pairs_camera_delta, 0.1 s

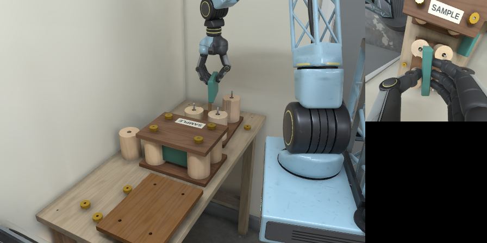R 128 -185 1354, 3 89 46, -97 -9 24, 16, tips 0 -20 175, 30 20 178, 0 20 177, -30 20 178. Base. Camera 754, -3 -88 -47

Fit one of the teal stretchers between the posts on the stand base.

position x=+40 y=-1 z=+30 rotation rx=+0.2 ry=+6.6 rz=+3.5 grip=-15 thumb thumb_x=+0 thumb_y=+24 thumb_z=-11 index index_x=+0 index_y=-14 index_z=-5 middle middle_x=+0 middle_y=-14 middle_z=-5 ring ring_x=+0 ring_y=-14 ring_z=-5
